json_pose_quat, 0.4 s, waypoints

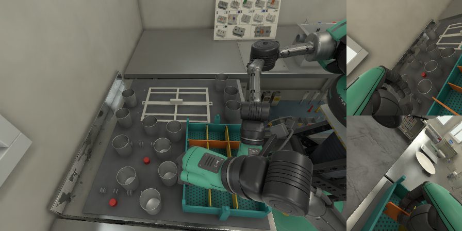R 456 236 73, 6 7 -100, -2 100 7, 0, tips 15 41 124, 24 54 125, 6 53 125, -10 43 56, -22 41 51. L 619 279 212, 18 -9 -98, -86 46 -20, 13, tips 15 -33 124, 24 -61 125, 7 -61 125, -10 -40 66, -21 -39 59. Base. Camera 627 462 624, 11 -66 -74, -99 -8 -7
{"right": {"position": [0.456, 0.236, 0.073], "rotation": [0.032, -0.011, 0.999, 0.035], "gripper": 0.000, "thumb": [0.015, 0.041, 0.124], "index": [0.024, 0.054, 0.125], "middle": [0.006, 0.053, 0.125], "ring": [-0.010, 0.043, 0.056], "little": [-0.022, 0.041, 0.051]}, "left": {"position": [0.619, 0.279, 0.212], "rotation": [0.054, -0.510, 0.854, -0.088], "gripper": 0.013, "thumb": [0.015, -0.033, 0.124], "index": [0.024, -0.061, 0.125], "middle": [0.007, -0.061, 0.125], "ring": [-0.010, -0.040, 0.066], "little": [-0.021, -0.039, 0.059]}, "base": [0.000, 0.000, 0.000]}

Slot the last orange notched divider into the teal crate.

{"right": {"position": [0.458, 0.235, 0.059], "rotation": [0.029, -0.011, 0.999, 0.030], "thumb": [0.017, 0.058, 0.117], "index": [0.022, 0.046, 0.122], "middle": [0.005, 0.044, 0.121], "little": [-0.021, 0.041, 0.051]}, "left": {"position": [0.621, 0.280, 0.211], "rotation": [0.052, -0.510, 0.854, -0.088], "gripper": 0.014, "index": [0.024, -0.061, 0.126]}}
